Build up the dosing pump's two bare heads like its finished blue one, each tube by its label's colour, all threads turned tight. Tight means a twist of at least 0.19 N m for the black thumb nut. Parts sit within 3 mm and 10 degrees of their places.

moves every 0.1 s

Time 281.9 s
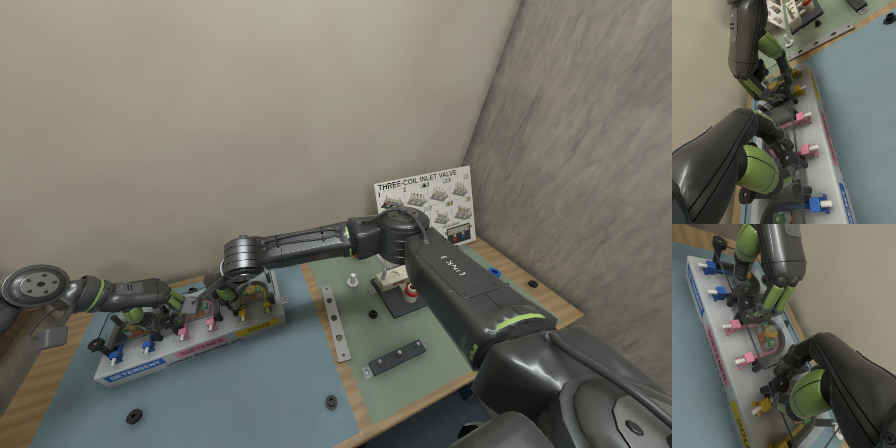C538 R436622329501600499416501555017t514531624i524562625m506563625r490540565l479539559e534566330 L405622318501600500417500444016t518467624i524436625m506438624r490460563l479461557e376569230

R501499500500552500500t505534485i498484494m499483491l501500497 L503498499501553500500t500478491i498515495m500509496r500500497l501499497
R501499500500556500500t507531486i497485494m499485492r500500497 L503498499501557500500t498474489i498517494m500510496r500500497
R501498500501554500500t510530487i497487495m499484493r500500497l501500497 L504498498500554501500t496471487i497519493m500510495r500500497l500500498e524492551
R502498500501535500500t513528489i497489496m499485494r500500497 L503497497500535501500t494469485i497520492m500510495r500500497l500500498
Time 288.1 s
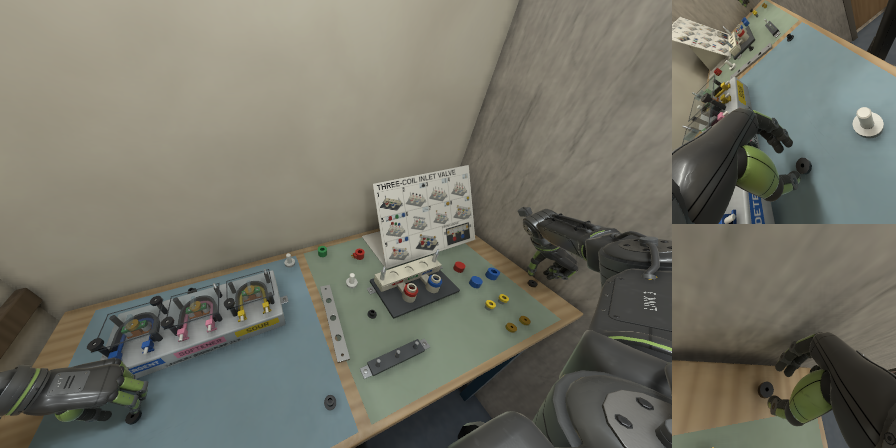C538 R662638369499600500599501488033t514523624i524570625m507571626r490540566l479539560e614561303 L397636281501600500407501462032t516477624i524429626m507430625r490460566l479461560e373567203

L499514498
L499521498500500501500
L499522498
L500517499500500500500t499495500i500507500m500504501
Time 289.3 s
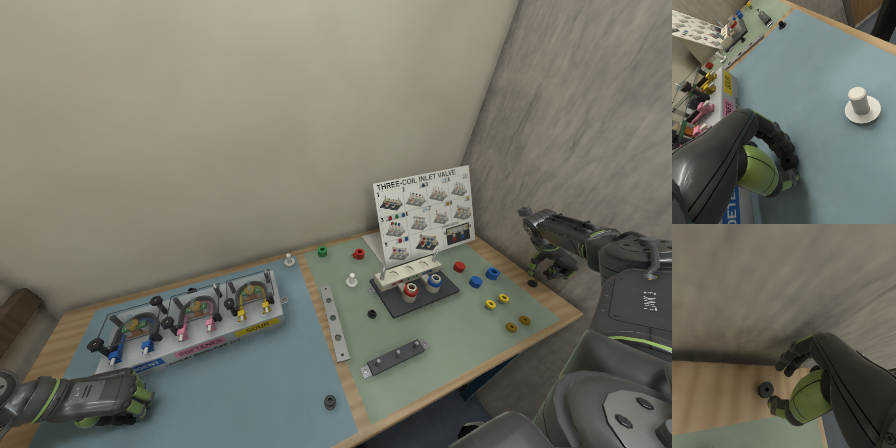C538 R662638369499600500599501488033t514523624i524570625m507571626r490540566l479539560e614561303 L397647281500600500407500462018t515473625i524439626m507439625r490460566l479461560e373571205

L500484499i499507498l501500497
L501473501500498500500i499506498r500500497l501499497
L502464503500496500500r500500497l501499497
L505458514500488500500i499507498r500500497
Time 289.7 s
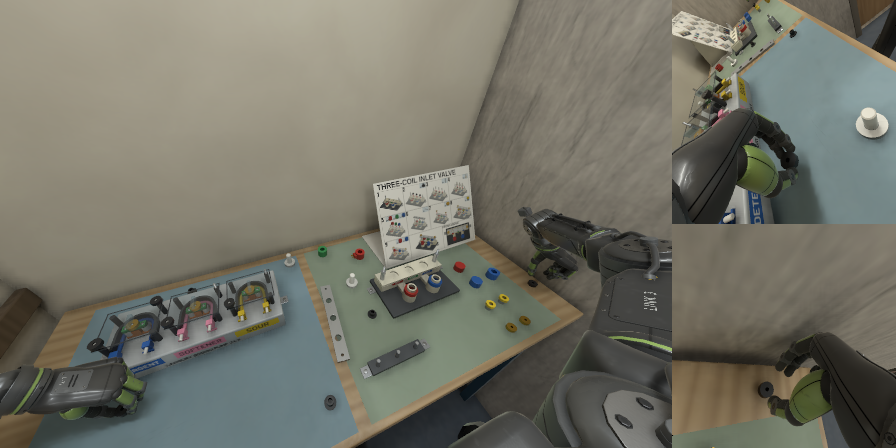C538 R662637369499600500599501488033t514523624i524570625m507571626r490540566l479539560e614561303 L398635283500600500410500457017t514471624i524439626m507439625r490460562l479460555e373567203

L511456529500477500500e498489504
L515459539500469500500i499508498r500500497l500500498e498491512
R499499499 L516462544500465500500t502490498l500500498e498493518
L517470545500463500500t502489498r500499497l500500498
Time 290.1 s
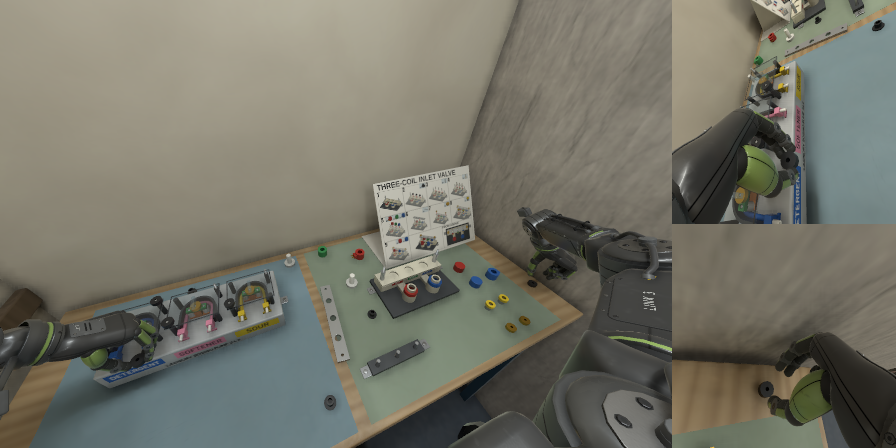C538 R661638369499600500599501488033t514523624i524570625m507571626r490540566l479539560e613561303 L404618300499600499438499421017t514472624i524440626m507439625r490460558l479460553e372564207

L517482543501463500500t502487497i498509497m499504499l500499498
L517492543501464499500
L518497546501462499500r499499499e509521547
L518499549500460500500l500499499e516528557
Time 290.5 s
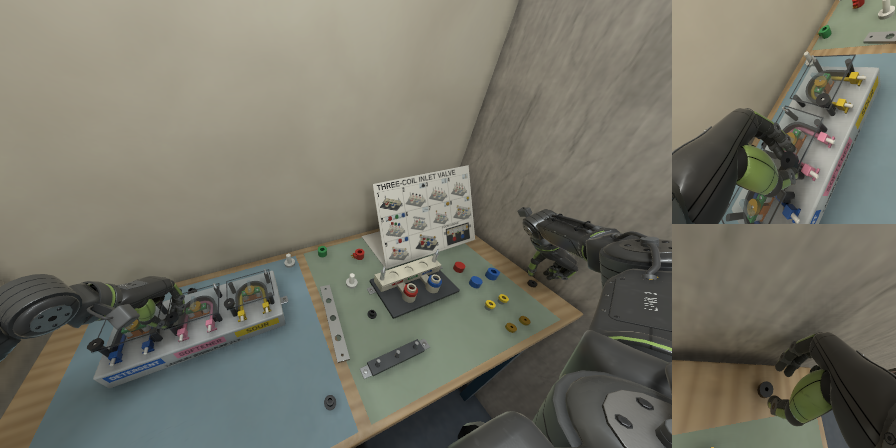C538 R662638369499600500599501488033t514523624i524570625m507571626r490540566l479539560e614561303 L411615320500600499488499401017t514471625i524440626m506440625r490458557l478459551e373567224

L518500551500458500500
L519500552501457500500t503487497r500498499
L517504545501462501500
L514509534500470501500
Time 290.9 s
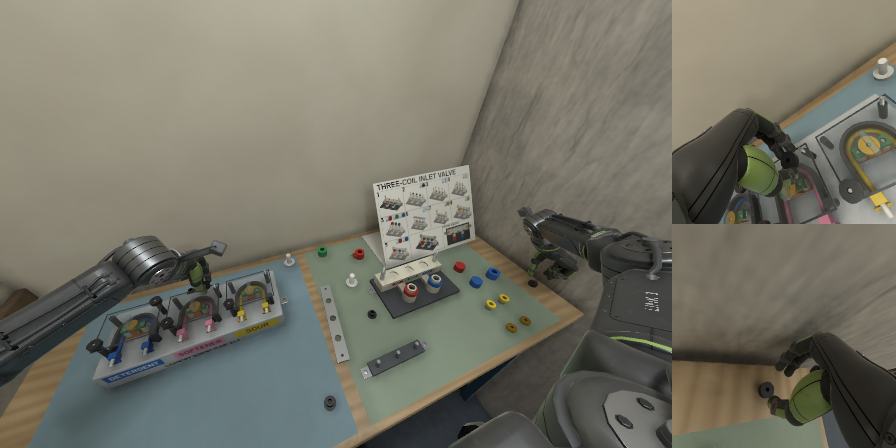C538 R661638368499600500599501488033t514523624i524570625m507571626r490540566l479539560e613561302 L419615341500600500544500410017t515471625i524439626m506440625r490457556l478458551e385575250

L507509519500482501500
L502505505500493500500
L499501498500498500500
hold
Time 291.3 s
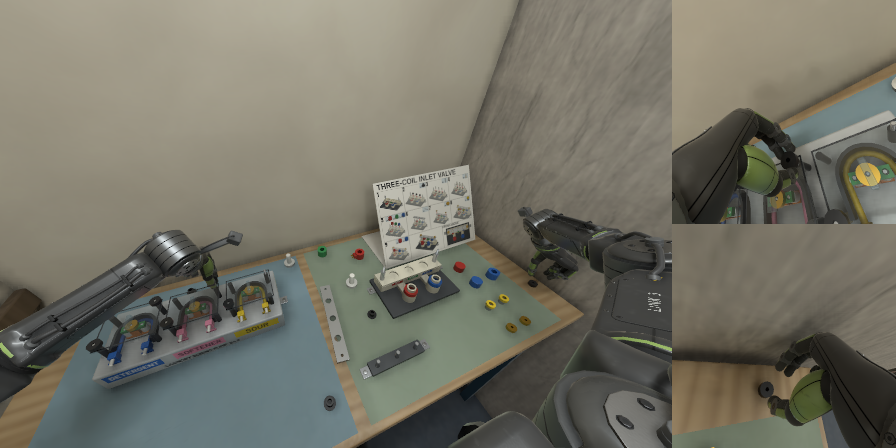C538 R661637368499600500599501488033t514523624i524570625m507571626r490540566l479539560e614561302 L420617344500600500554500416017t515471625i524439626m506440625r490457556l478458551e390576258

hold
L499500499
L497500500
L496501499
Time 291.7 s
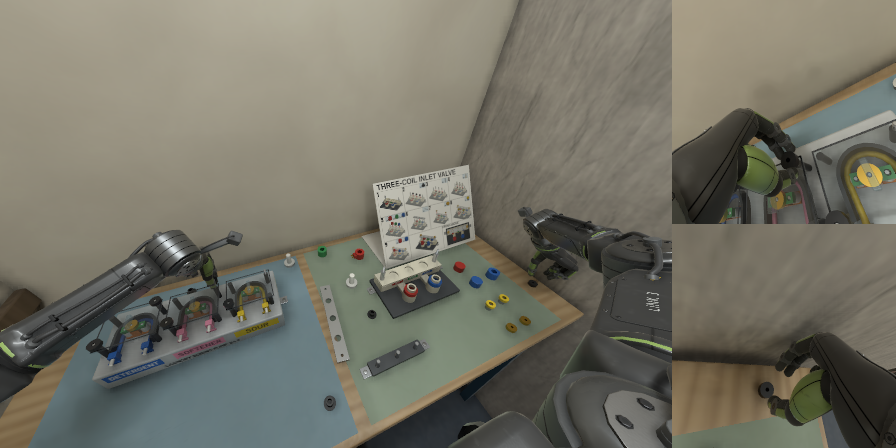C538 R661638368499600500599501488033t514523624i524570625m507571626r490540566l479539560e614561302 L420617344499600500554500416017t515471625i524439626m506440625r490457556l478458551e390577258

L496502498
L497502498
L497502499
L498503499
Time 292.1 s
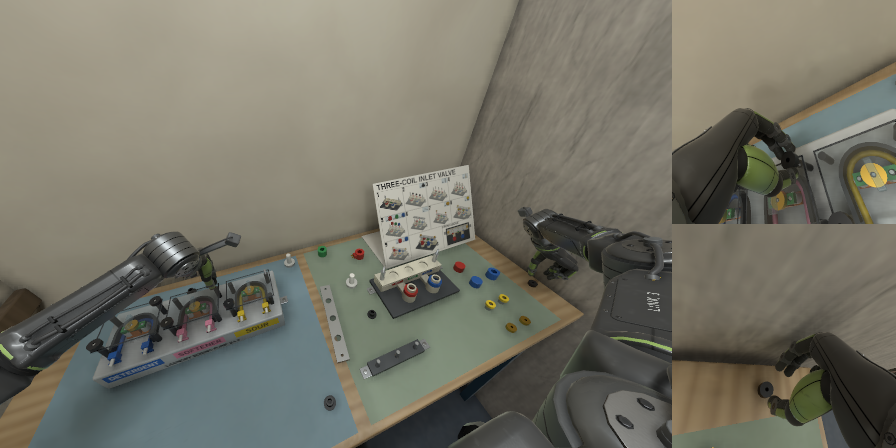C538 R661638368499600500599501488033t514523624i524570625m507571626r490540566l479539560e614561302 L419618345500600500554500416016t515471625i524439626m506440625r490457556l478458551e390577257

L499504499
Lt501487496i498510496m500502499
hold
hold
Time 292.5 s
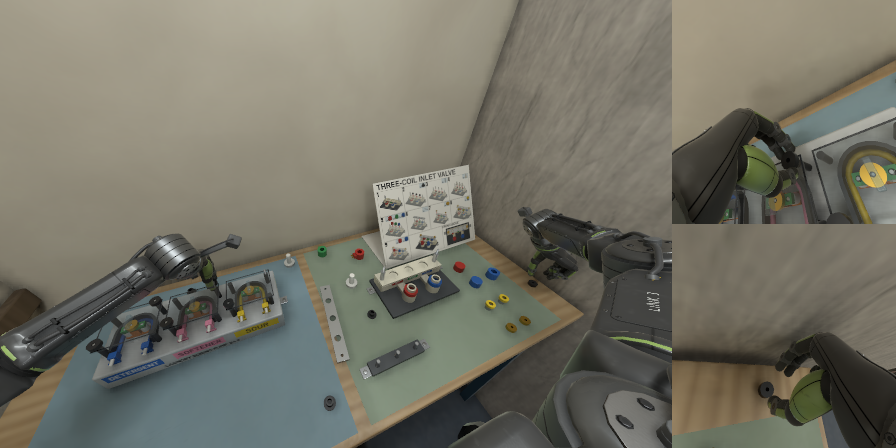C538 R661638368499600500599501488033t514523624i524570625m507571626r490540566l479539560e614561302 L419619345500600500554500416016t515471624i524440626m506440625r490457556l478458551e390578257

hold
R499508497500501500500
R499518497
R499521498
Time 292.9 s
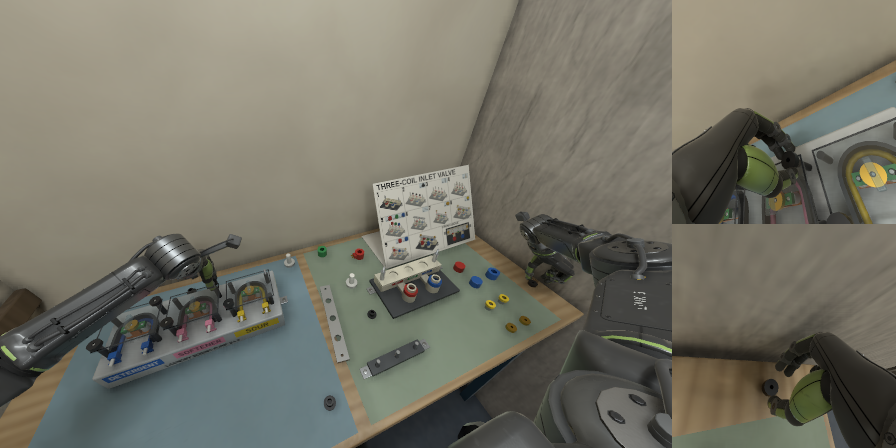C538 R661643368499600500599501487033t514523624i524570625m507571626r490540566l479539560e612563304 L419619345500600500554500416017t515471624i524440626m506440625r490457556l478458551e390578257

R499518498t501504500i500496500m500494499
R499512498
R499506498t500504500i500496500m500495500 L499499498
R499501498t500503500i500496500m500496500
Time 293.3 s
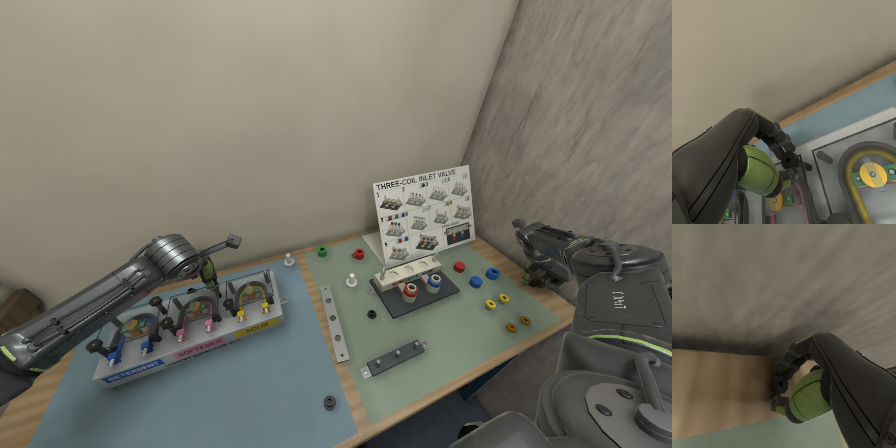C538 R661649368499600500599501487024t515527624i524566625m507565625r490540566l479539560e610566306 L419619344500600500554500416016t515471624i524440626m506440625r490457556l478458551e390578257

Rt500503500i500496500m500496500
Rt500503500i500496500m500495500
Rt500499500i500495500m500498500
Ri500495500m500501500
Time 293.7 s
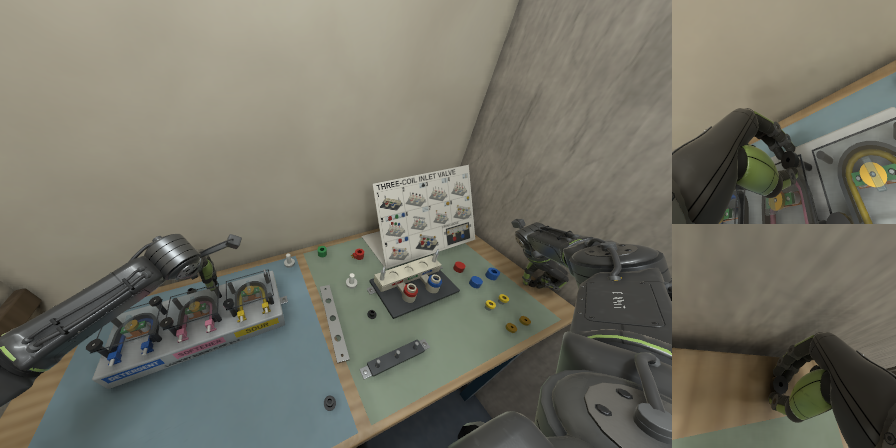C538 R661649368499600500599501487020t515527624i524561626m507562625r490540566l479539560e610567306 L419619344500600500554500416016t515471624i524440626m506440625r490457556l478458551e390578257

R499497498t500504499i499500499m499498499
R499489498t501511498i499499499m499496499r500501498l500500498
R498478498t501509498i499500499r500500497
R494468498500497500500t501506499i500498499m500497499r500500497l500500497
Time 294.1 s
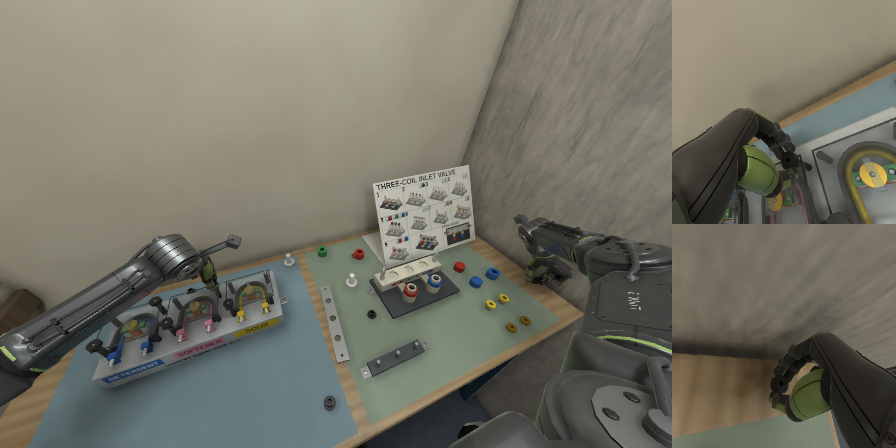C538 R661643368499600500599501488018t515529624i524563625m506562626r490540564l479539558e611564304 L419619344500600500554500416016t515471624i524440626m506440625r490457556l478458551e390578257

R486464498500493500500i499496499r500500497
R472470497500486500500t500507498m500496498r500500497l501501498
R458480497500479500500t500508498r500500497l501501498
R447485497500473500500t500510498i499495499m500495498r500500497l501501498
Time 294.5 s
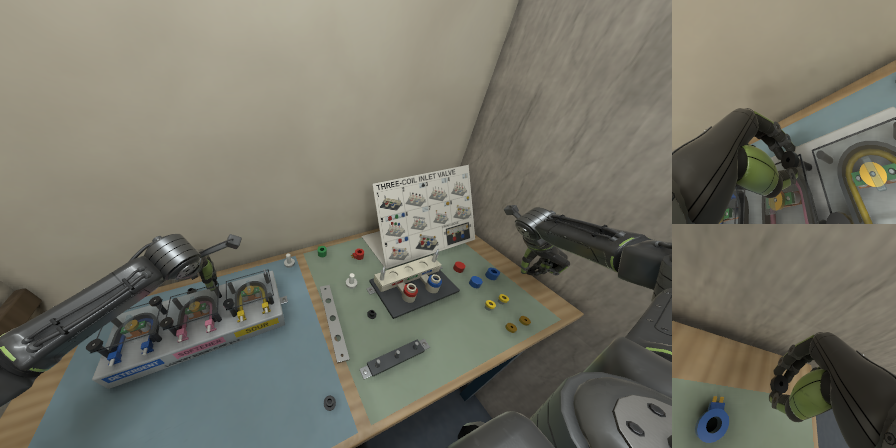C538 R647632367500600499599500512018t515529624i523562625m506561625r490540560l479540555e620557293 L419619344500600500554500416016t515471624i524439626m506440625r490457556l478458551e390578257

R439486497500468500500t500511497l500500498
R434486496500466501500r500501497l500500498
R432487496500465501500t500510497l500500498
R431487496500465501500l500501498
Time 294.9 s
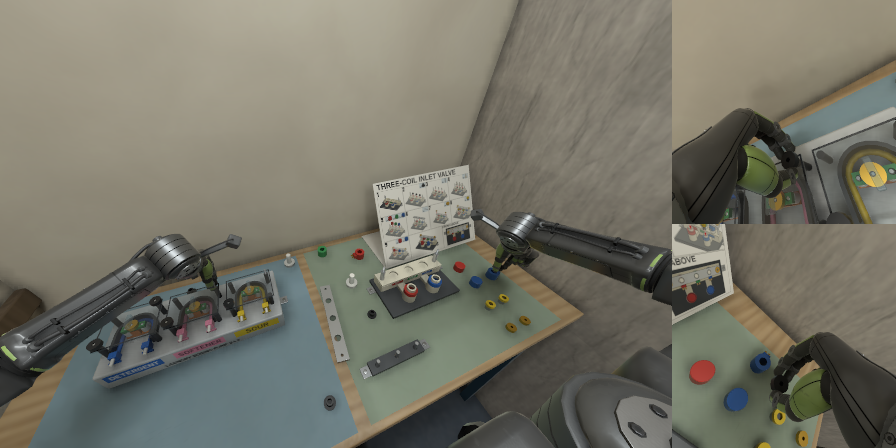C538 R623627366500600500585500553017t515530624i523562625m506561625r490541558l479540553e626555282 L419620345500600500554500416016t515471624i524439626m506440625r490457556l478458551e390578257

R432487496500465501500e503501493
R432487497499465501500r499501499e501503497 Le500497501
R433487497499465500500
R432486497500465501500
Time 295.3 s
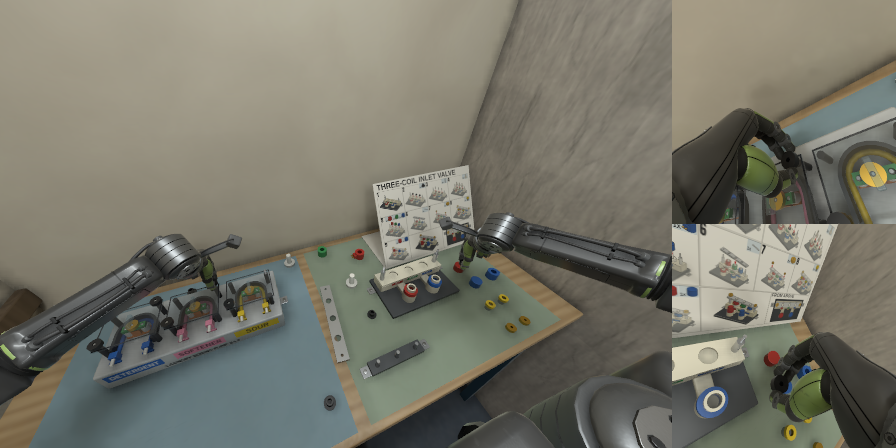C538 R591621364500600499541500591017t515530624i523562625m506561625r490542556l478541551e626556281 L419620345500600500554500416016t515471624i524439626m506440625r490457556l478458551e390577258

R432487496500465501500r500502499
R433488496500465501500
R432491496500465501500
R432494496500465501500
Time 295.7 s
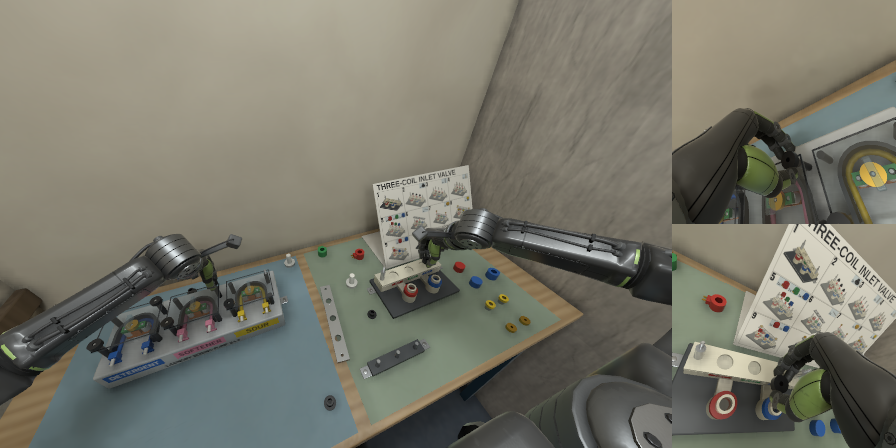C538 R562617362500600499489501599017t515530624i523562625m506561625r490543556l478541551e623555287 L419620345500600500554500416016t515471624i524439626m506440625r490457556l478458551e390577258

R432496497500465500500
R433497497500465500500
R433498496500465501500e476498538
R433498496500465501500e471497539
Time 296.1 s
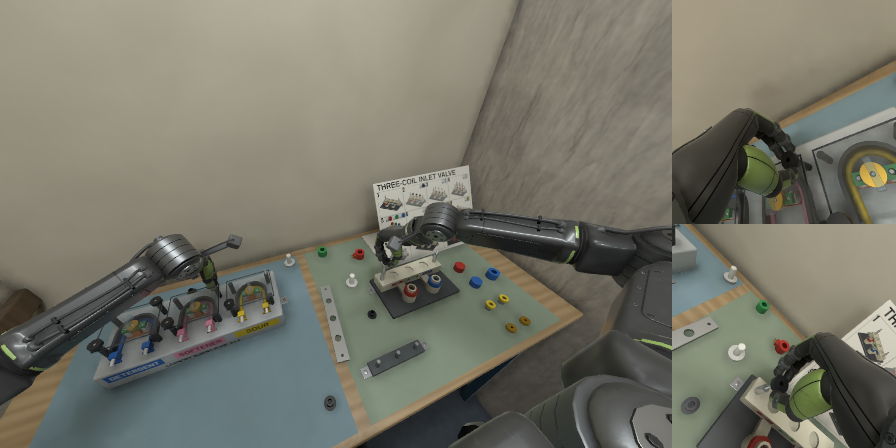C538 R533616361500600499440501580017t515530624i523562625m506561625r490543556l478541551e615556301 L419620345500600500554500416016t515471624i524439626m506440625r490457556l478458551e390577257

R432498497500465500500e466497541
R433499496500465500500e460499541
R432498496500465501500
R433498496500465501500
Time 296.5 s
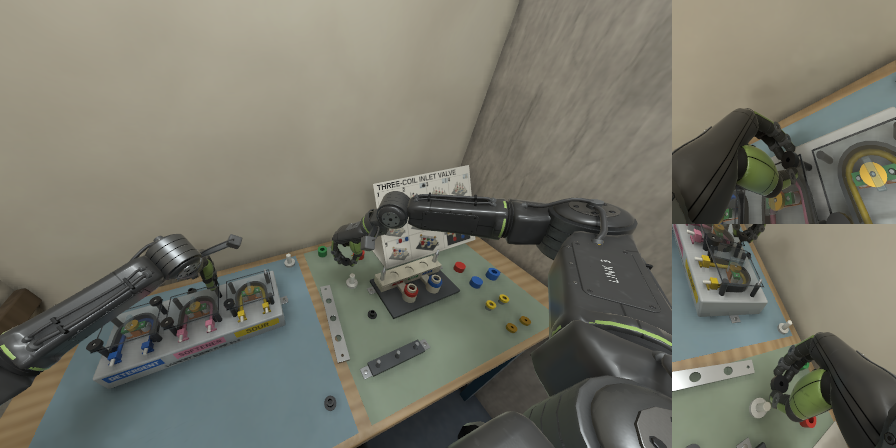C538 R504616359500600498408501540017t515530624i523562625m506561625r490543556l478541551e598555318 L419620344500600500554500416016t515471624i524439626m506440625r490457556l478458551e390577257

R432498496501464500500
R432498497501464500500
R432498497500465500500
R434498496500466501500e423513517 Lt501488497i498511497m501502499
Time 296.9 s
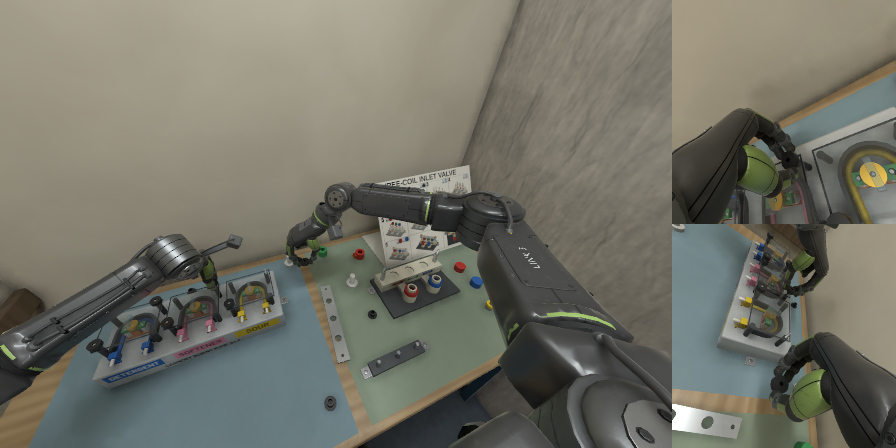C538 R475616358501600498401501488017t515530624i523562625m506561625r490543556l478541551e570559330 L419620344500600500554500416016t515471624i524439626m506440625r490457556l478458551e390577257

R438498495501468501500e421509509
R444499496501471501500e421507500
R454505497501475500500
R467507498501482500500
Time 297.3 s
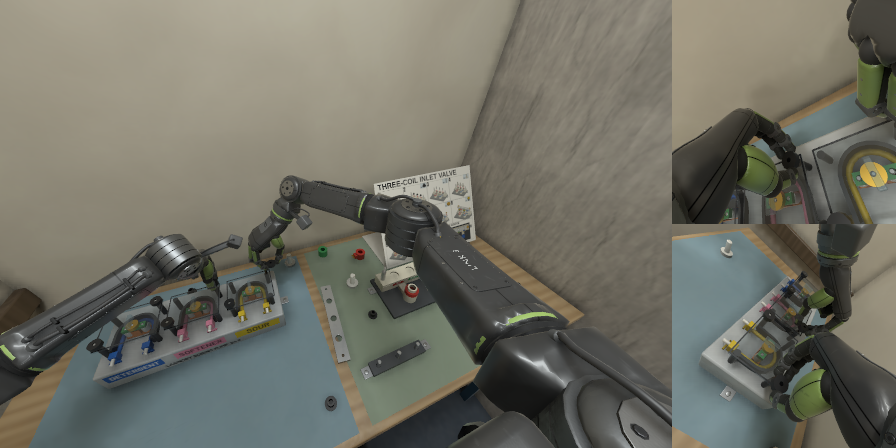C538 R453617356500600499414500450017t515530624i523562625m506561625r490543556l478541551e538562331 L420620344500600500554500416017t515471624i524440626m507440625r490457556l478458551e391577257

R484505498501491500500 L500499499
R497500499
hold
hold
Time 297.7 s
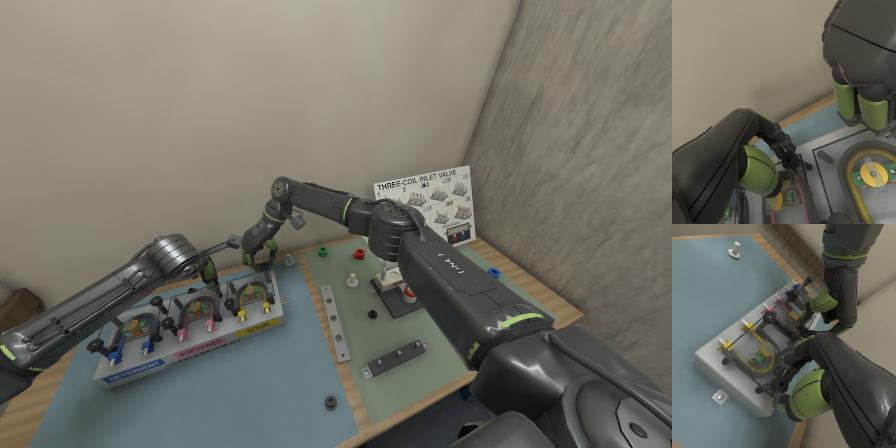C538 R450618356500600499416500446017t515530624i523562625m506561625r490543556l478541551e529563329 L419620344500600500554500416016t514471624i525440626m507440625r490457556l478458551e391577257

hold
hold
R502499498
hold
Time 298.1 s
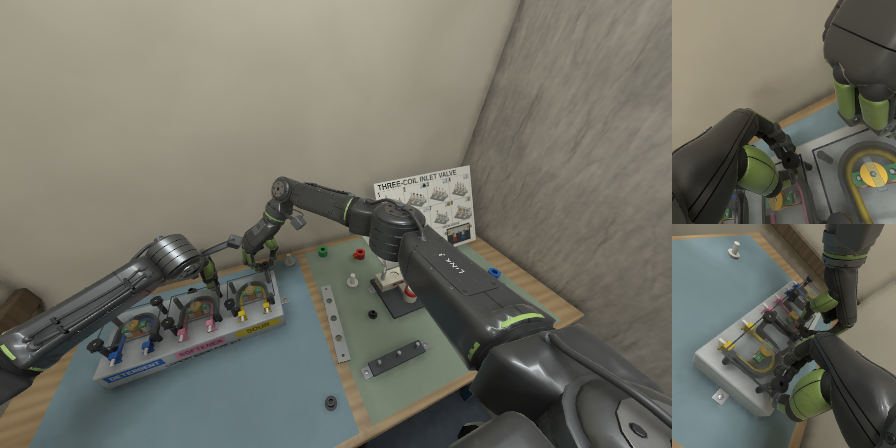C538 R451618356500600500416500446017t515530624i523562625m506561625r490543556l478541551e530563329 L420620344500600500554500416016t514471624i525440626m507440625r490457556l478458551e391577257

R502499498
hold
hold
R501499497t499509498m500494498 Lt503488497m499501500
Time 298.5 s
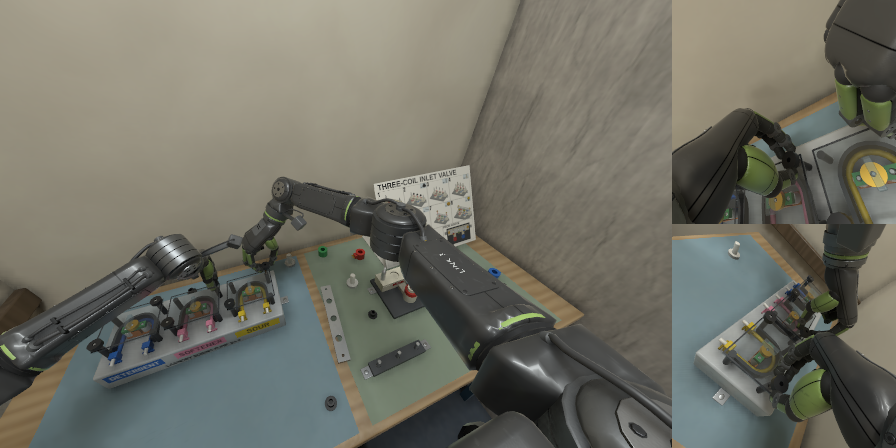C538 R451618356500600500416500446017t515530624i523562625m506561625r490543556l478541551e530563329 L420620344500600500554500416016t514471624i525440626m507440625r490457556l478458551e391577257

R500500496
R499502497
R498503499
R499503499
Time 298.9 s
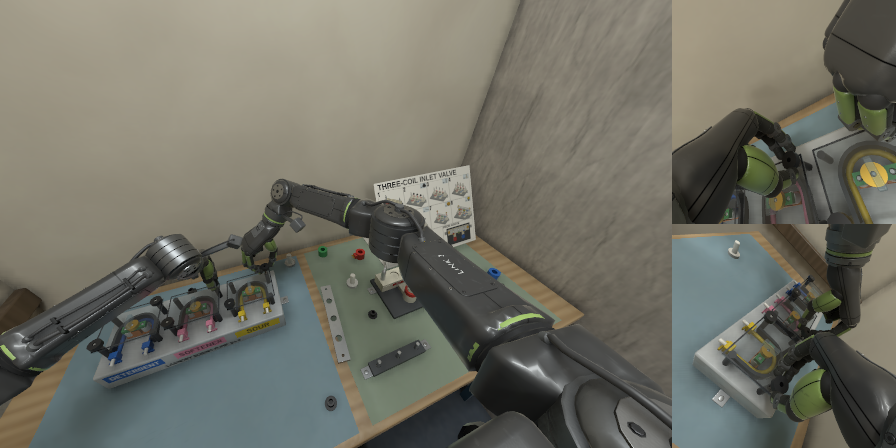C538 R450619356500600500416500446017t514529624i523561625m506561625r490543556l478541551e530564329 L420620344500600500554500416017t515472624i525440626m506440625r490457556l478458551e391577257

R499502499
R500502499t502510497i500496498
R501502499
hold
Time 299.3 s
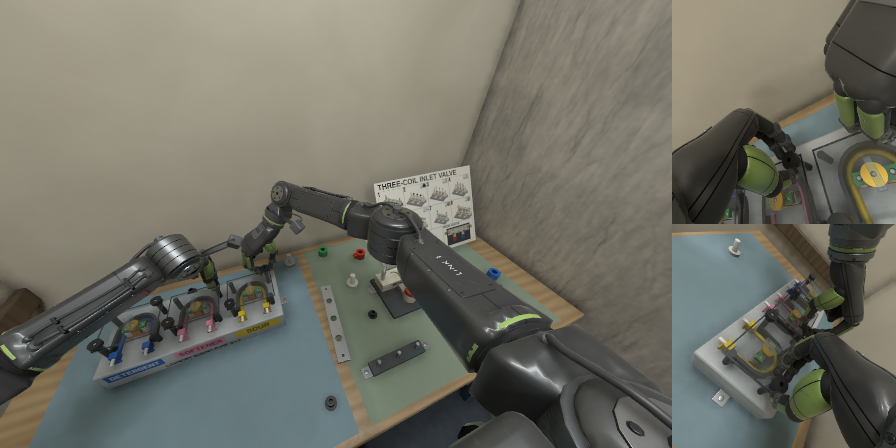C538 R450621356500600500416500446017t515529624i524562625m506561625r490543556l478541551e529565328 L420620344500600500554500416017t515472624i525440626m506440625r490457556l478458551e391577257

hold
hold
R501501498t501519494i498491497m499490495r500499501 L500501499t502477493i497515494m500506498r500501501l500501501
R501503498500503500500t503532487i497484494m499484491l500500501 L500504499500503500500t504466486i496521491m500512495
R501503499500518500500t503533486m499484491 L500503499500518500500t503472489i496518492m500508496
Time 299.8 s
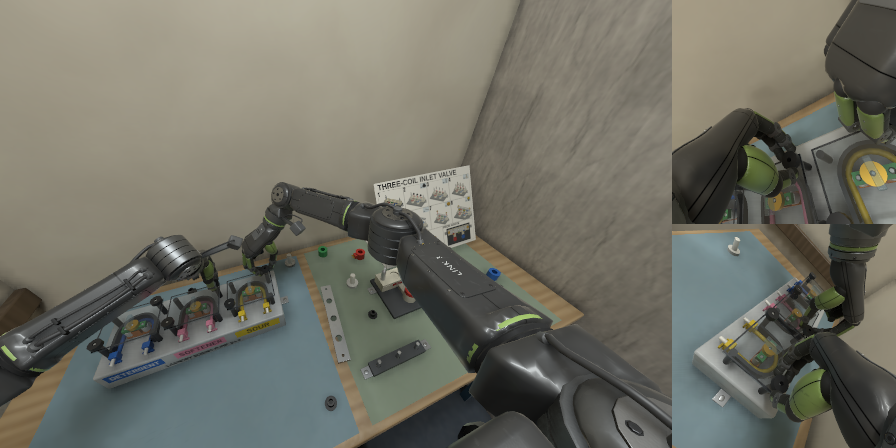C538 R450622356500600500415500447015t515530624i524561625m506560624r490542556l478541551e529566329 L419620344500600500553500415014t515471624i526441626m506442624r490457557l478459551e391577257

R500500499500534500500t503531487m500485493r500501500l500500499e535491509 L501502499500534500500t503478493i495515494m500503499r500499499l501499500
R501500499500539501500t503530488i498486495m500487494r500501499 L501502500500540500500t502484495i495512495m500499500e486491484
R501500499500537501500t503528490i498487496m500488495 L500501500500538500500t502488497i497511496
R501500499499534500500t503524491i498489496m499488495e512476503 L500501499500534500500t502490497i499510497m500499500
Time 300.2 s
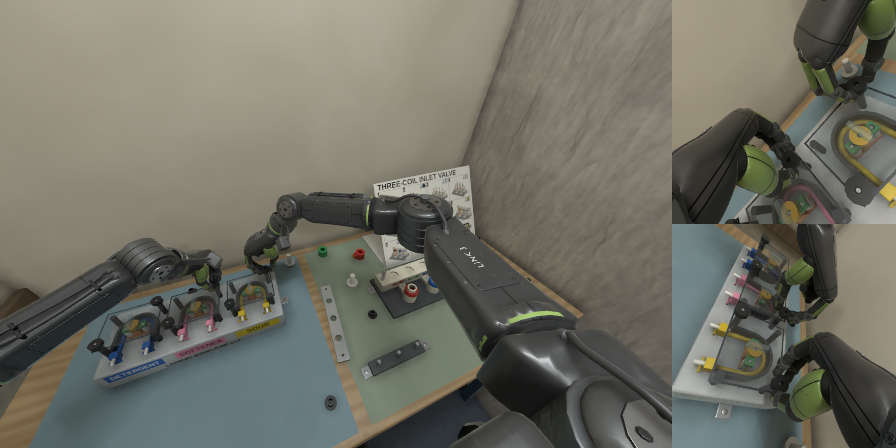C538 R450622356500600500400500496015t514531624i525560625m506560624r490543556l478541551e543560332 L420621345499600500503500400016t515471624i524439626m507441625r490457556l479458551e385574251

R500501499499532500500t503522492i497490496m499489495 L500501499500532500500t501491498i499509497
R501500498500524500500t501511497i499495498m500495498 L500501498500525499500t500495499i499504499
R501499498500513501500t499500500i501500500m501500500 L501499497500514499500t499500500i499500500
R501498498500512500500t500498500i501502500m501502500 Lt500502500i499498500m500498500
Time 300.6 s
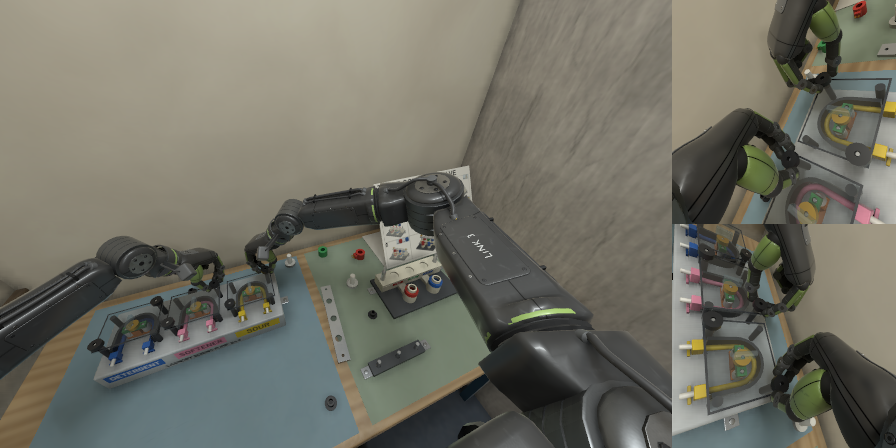C538 R450622356499600499405500530017t514529624i525561625m506561625r490543556l478541551e545551332 L420621345500600500469500405018t516471624i524438626m507440625r490457556l479458551e385574250

R501498498500520500500t501496500i500504500m500504500 L501499497t500505500i499497500m500496500
R501498498500519500500i499504500 Lt500505500i500494499m500493500r500502502l500501502
R500498498500510500500e494492498 Lt500501500m500493500r500501503
Rt500499500m500502500r500499502l500499501 Li500497499m500497500r500502507l501502505
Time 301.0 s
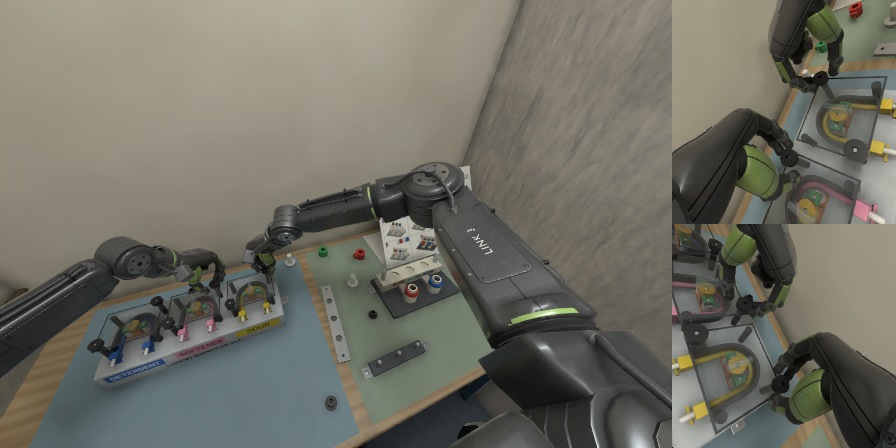C538 R451622355500600499414500550024t515526624i525566625m506565625r490543556l478541551e543545332 L420621344500600500468500405028t515476624i524432626m507433625r490458558l478459553e385573249

Ri500501500l500499503 Li500500499r500500504l500501504
Ri499501500m500502500r500498506l501498506 Li500501500r500500504l500500503
Rr500499504 Lr500500502l500500502
Rl501500502 L502498499
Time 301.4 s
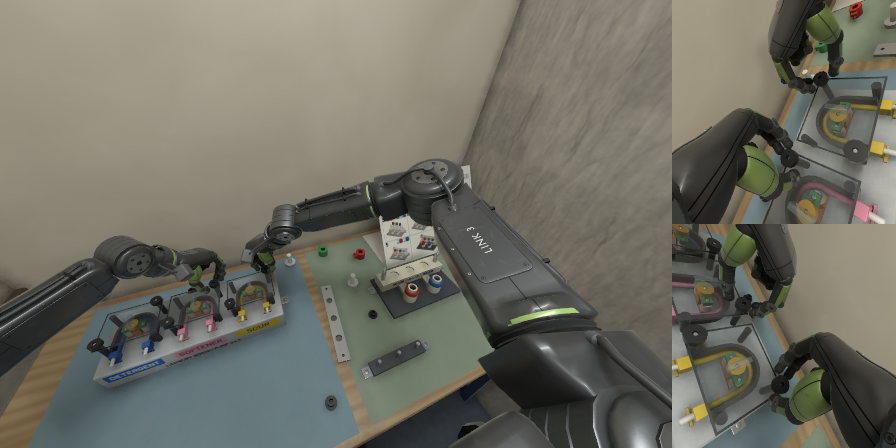C538 R450621355500600499414500551026t514526624i524567625m506567625r490541561l478539556e543545331 L420620344500600500468500405027t516475624i524432625m507432625r490459563l478460557e385573249

Rt501500500i500501500r500500502l500500502 L503497499r500500502l500500501
Lr500500502l500500501
Rr500500502 Lr500501501
Rr500500502l501500502 Lr500501501
Rr500500502 Ll500501501
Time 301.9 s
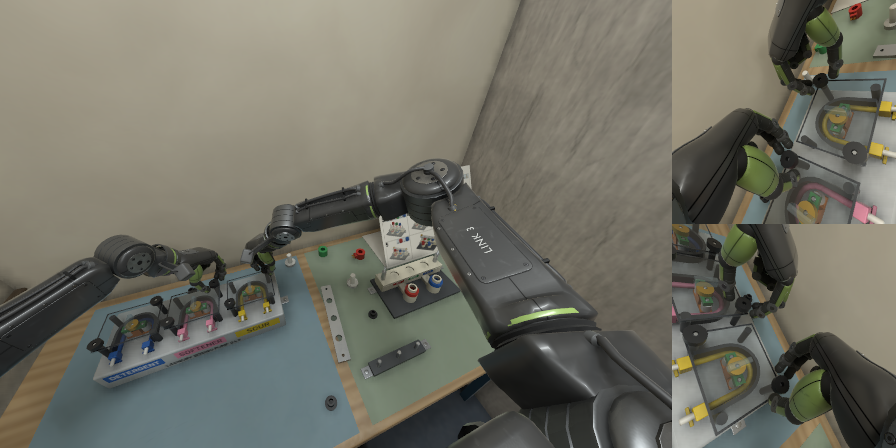C538 R450621355500600499414500551027t515526624i524568625m506567625r490541564l479539559e542545332 L420620344500600500468500405027t516475624i524432625m507432625r490460566l478460559e385573250

L500499500
Rr500499501 L489499503l501501501
R501498498r500499501 L478499506
R495498488 L487499498
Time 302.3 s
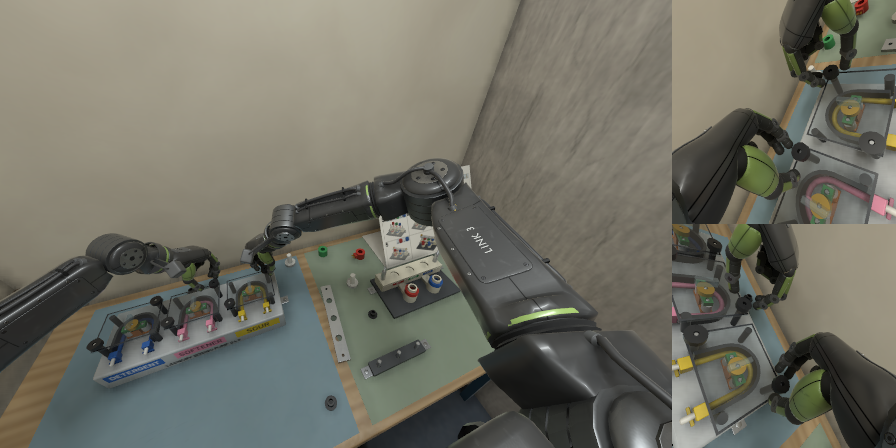C538 R450621355500600499414500551027t515526624i524568625m506567625r490540566l479539559e542545331 L414620346500600500468500405027t516475624i524432625m507432625r490460566l479461560e385573250

R490498478 L507499486e495497493
R499498485 L524499483
R515498501 L532498488
R522499518 L528500499i500508499
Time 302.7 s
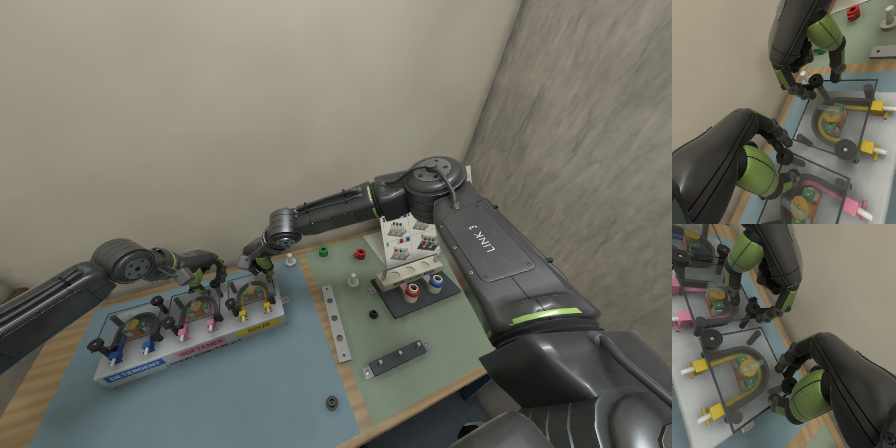C538 R452621351500600499414500550029t515526624i524568625m506571626r490540566l479539559e544544331 L424620341500600501469501405030t516475624i524431626m506428626r490460566l479461560e384572248

R520500527m500499500 L518500508
R508501525m500494499 L495499515i500501500m500503500
R495500515 L478499516m500501500
R482499495i499497500m500499500e481500498 L471499508
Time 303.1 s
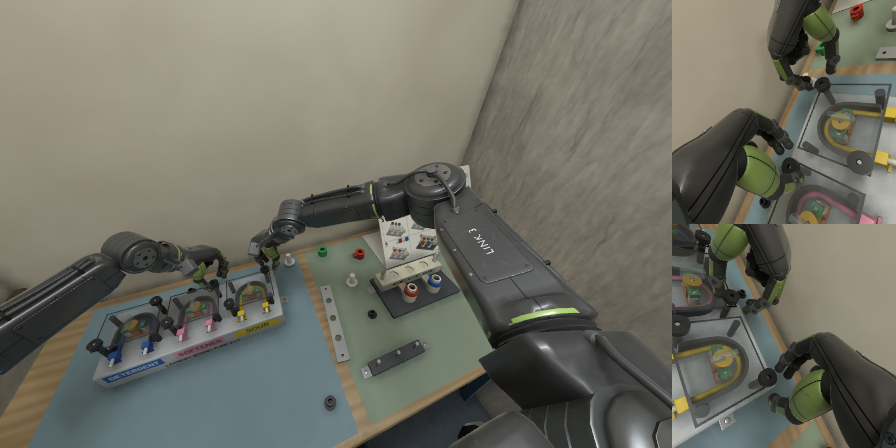C538 R451621360500600499414500551027t515525624i524568625m506567625r490540566l479539559e543546332 L419620347500600499468500405032t519480625i524433625m507433625r490460566l479461560e385573252

R479499480m500501500e481495497 L472499499t495495499
R485499473e486495498 L489500488
R494498471t503505500e495496499 L508499481m500499500
R509498485t502504500i500501500e508495500 L524498483
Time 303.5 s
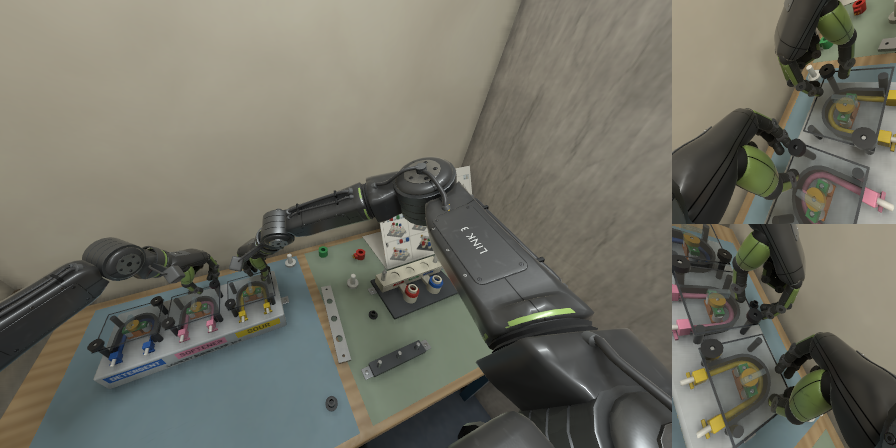C538 R448622349500600499414501550027t515526624i523567625m506568625r490540566l479539559e540544331 L417620343500600501469501405029t514474624i523427626m507433625r490460566l479461560e384573247

R521499502t500501500e515500502 L534499489
R524499519e516502502 L530500499t501500500i500509498
R519499527 L518500508i500504499m500506499
R508500525m499494499 L494499515i500501500
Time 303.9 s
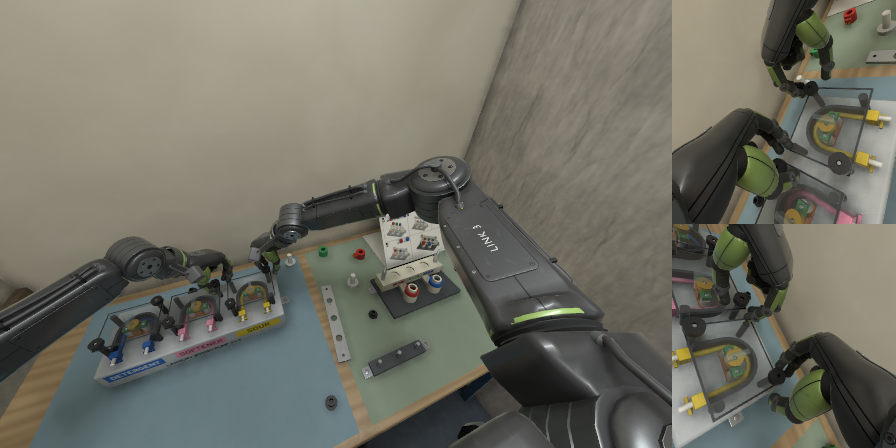C538 R454621358500600499414500551030t515526624i524572626m507569625r490540566l479539559e545544332 L425620344500600500468500405026t515474624i524433625m506432625r490460566l479461560e385573251

R494500515i499495499 L478498516i500499500m500501500
R482500496 L471499508i500499500
R479499480i500499500 L472499499t495496499m500499500
R485499472 L489499489t496495499
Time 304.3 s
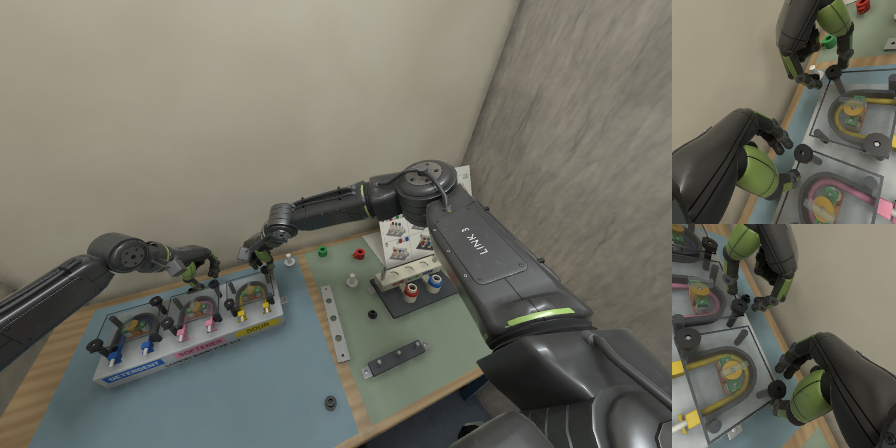C538 R448622355500600499414501551031t511521624i523568625m506567625r490540566l479539559e540545331 L414620346500600500468500405027t515474624i524433625m506433625r490460566l479461560e385573250

R494498471t505504500e495492498 L508499482t499499500
R509498485t503504500e507494500 L524499483
R520499502t501501500e514499502 L533499488
R523499519e516502502 L530500499i500508499
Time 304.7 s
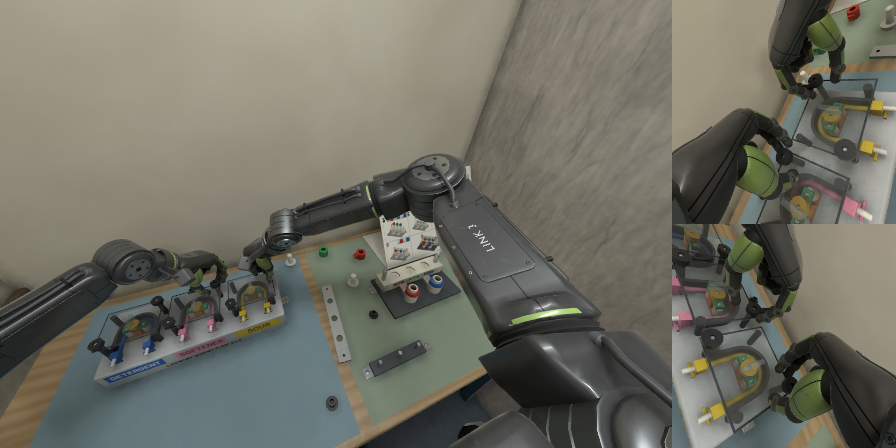C538 R452621351500600499414500550028t516526624i524567625m507571626r490540566l479539559e543543331 L424620341500600501469501405030t514474624i524431625m506428626r490460566l479461560e384573248

R519499527e509506502 L518500508m501506499
R508501525e499508501 L494498515i500501500
R495501515 L477499516m500501500
R483499496 L472499508
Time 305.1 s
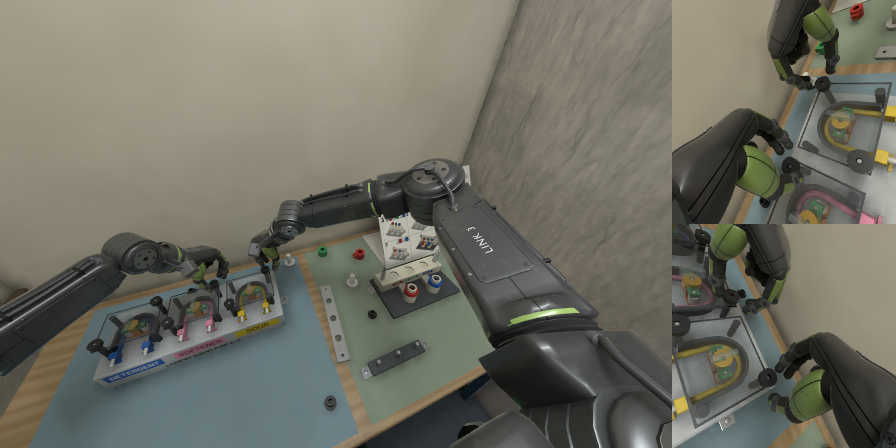C538 R451622360500600499414500551027t515526624i524568625m506567626r490540566l479539559e542545332 L419620347500600499468500405031t518479625i524433625m506433625r490460566l479461560e385573252

R479499480 L473499499
R485499472 L489499489t498496499e493496490
R494498471t504505500 L508499481t500499500
R509498485 L524498483
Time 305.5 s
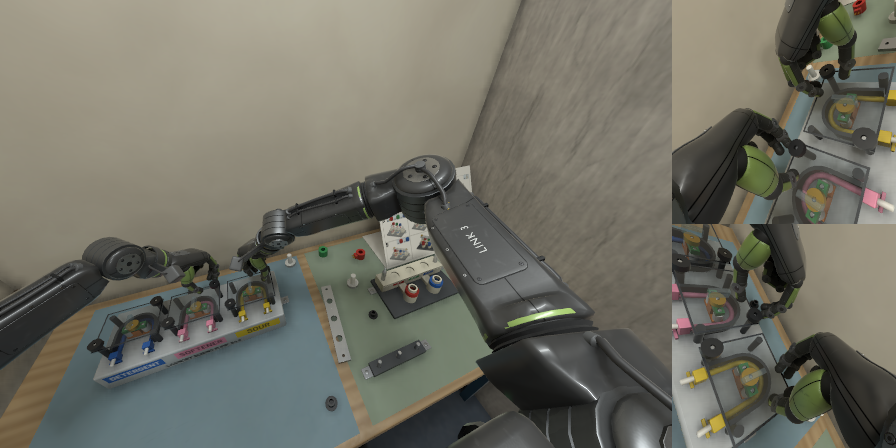C538 R448622350500600499414501550027t515526625i524568625m506567626r490540566l479539559e539543331 L417620343500600501469501405029t515474624i523427626m506433625r490460566l479461560e384572248

R521499502t500501500e515498502 L534500489
R523499518e513501502 L530500499i500508499
R519499527e510504501 L518500507
R508500525 L494499514
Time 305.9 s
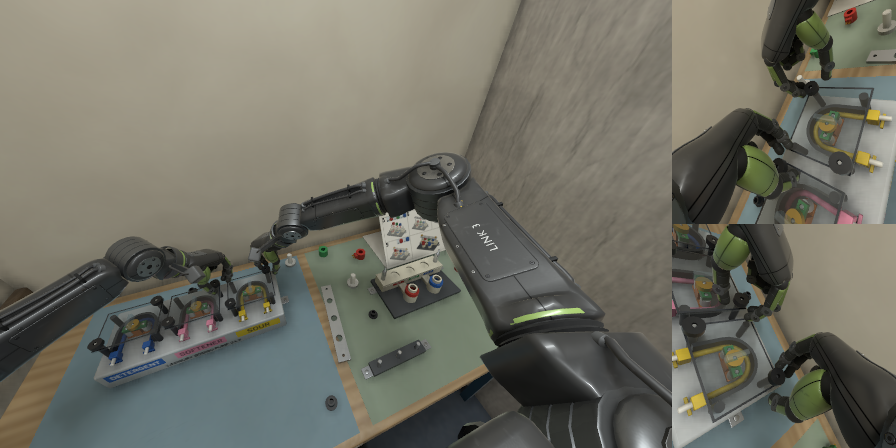C538 R454621358500600499414500551029t515526625i524572626m506568626r490540566l479539559e545542332 L425620344500600500468500405026t515474624i523433625m506432625r490460566l479461560e385573251

R495500515 L478499516
R482500496 L472499509i500499500
R478499480 L473499499
R485499472 L489500488t498496499
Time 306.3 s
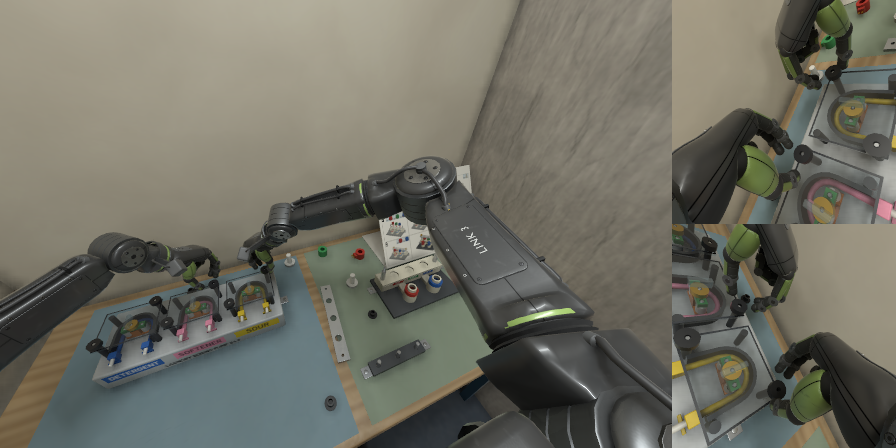C538 R448622355500600499414501551032t511521625i524568625m506567626r490540566l479539559e539544331 L414620346500600500468500405027t515475624i523432625m506433625r490460566l479461560e385573250

R495498470t505505500e495491498 L507499481
R509498485e505493500 L524498483
R520499503t501501500e515499502 L534498489
R524500519e516502502 L531500499i501509499
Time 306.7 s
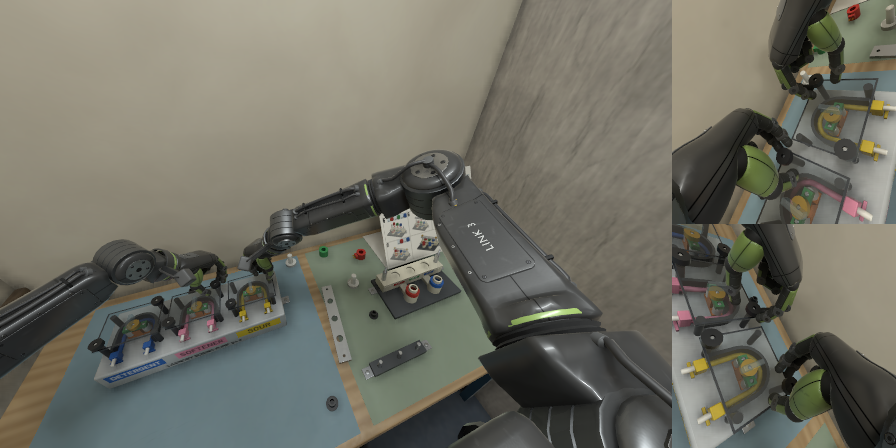C538 R452622351500600499414500550028t515526625i524568625m507571626r490540566l479539559e543541331 L424620341500600501469501405029t515473624i524431626m506428627r490460566l479461560e384573247

R519499527 L518500508i500505499
R508500525 L494498515i500501500m500503499
R495500515 L478499516
R483500495 L472500508m500499500
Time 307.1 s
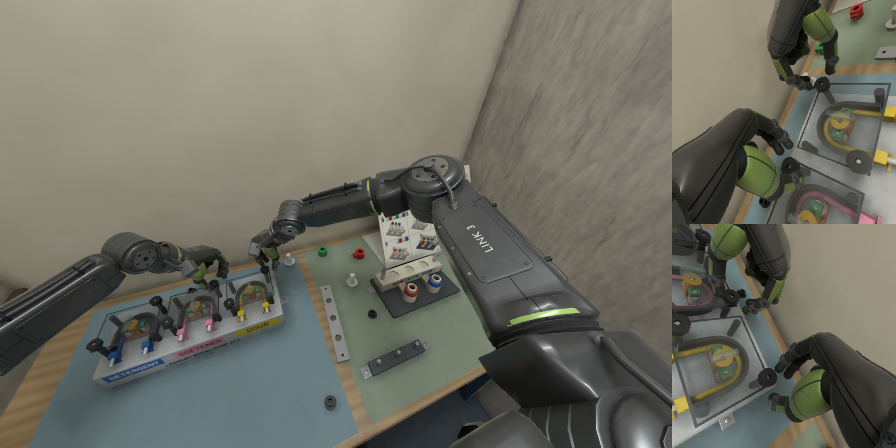C538 R451622360500600499414500551027t515526625i524568625m506568626r490540566l479539559e542543331 L419620347500600500468500405031t518479625i524433625m506433625r490460566l479461560e385573252

R478499480 L472499499t496496500m500499500
R484498472 L488499489t498496500
R494498471e494491498 L507499482e493497490
R509498485t502504499e505493500 L524499483
